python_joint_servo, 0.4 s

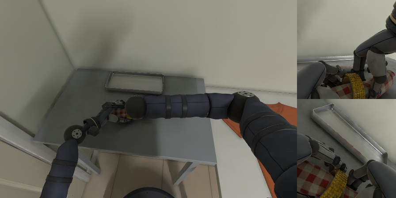R joints 63 14 -90 103 26 -91 93, 485 32 22, 0 0 -100, 100 -6 0, 15, tips 15 29 124, 24 60 125, 6 58 125, -10 41 65, -22 39 58. L joints -7 13 -5 109 66 -43 -12, 478 81 23, 18 -76 -63, -91 12 -40, 50, tips 21 -25 127, 25 -95 127, 2 -85 129, -13 -91 121, -28 -92 108. Torso joints 698. Base. Camera 125 -3 583, 61 -2 -79, -4 -100 0
right.servo_j([1.095, 0.246, -1.576, 1.803, 0.448, -1.592, 1.619])
right.gripper.move(0.015)
right.move_thumb(0.015, 0.029, 0.124)
right.move_index(0.024, 0.060, 0.125)
right.move_middle(0.006, 0.058, 0.125)
right.move_ring(-0.010, 0.041, 0.065)
right.move_little(-0.022, 0.039, 0.058)
left.servo_j([-0.128, 0.223, -0.094, 1.910, 1.157, -0.754, -0.210])
left.gripper.move(0.050)
left.move_thumb(0.021, -0.025, 0.127)
left.move_index(0.025, -0.095, 0.127)
left.move_middle(0.002, -0.085, 0.129)
left.move_ring(-0.013, -0.091, 0.121)
left.move_little(-0.028, -0.092, 0.108)
torso.move(0.698)
base.move(0.000, 0.000, 0.000)

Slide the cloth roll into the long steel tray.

right.gripper.move(0.011)
right.move_thumb(0.015, 0.031, 0.124)
right.move_index(0.024, 0.058, 0.125)
right.move_middle(0.006, 0.057, 0.125)
right.move_ring(-0.010, 0.041, 0.064)
right.move_little(-0.021, 0.039, 0.058)
left.gripper.move(0.035)
left.move_thumb(0.021, -0.045, 0.123)
left.move_index(0.024, -0.084, 0.128)
left.move_middle(0.003, -0.078, 0.129)
left.move_little(-0.028, -0.094, 0.108)
